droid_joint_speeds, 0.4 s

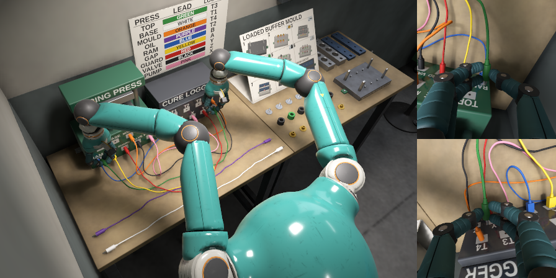R joints 128 57 -81 77 103 -93 -28, 605 -156 123, 2 1 -100, 23 97 1, 7, tips 0 -13 145, 12 11 146, -12 11 147. L joints 147 2 119 78 69 86 59, 603 295 124, 2 2 -100, -24 97 1, 7, tips 0 12 145, 12 -12 147, -12 -12 147. Torso joints 343. Base. Camera -78 385 1025, 50 -38 -78, -56 -83 5

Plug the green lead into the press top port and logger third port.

[-0.02, -0.28, 0.02, -0.42, -0.07, -0.02, -0.60, 1.00, 0.000, 0.000, 0.000, 0.000, 0.000, 0.000, 0.000, 0.000, 0.000, -0.03, 0.07, 0.12, -0.27, -0.04, -0.05, -0.27, 1.00, 0.000, 0.000, 0.000, 0.000, 0.000, 0.000, 0.000, 0.000, 0.000, -0.005, 0.000, 0.000, 0.000]
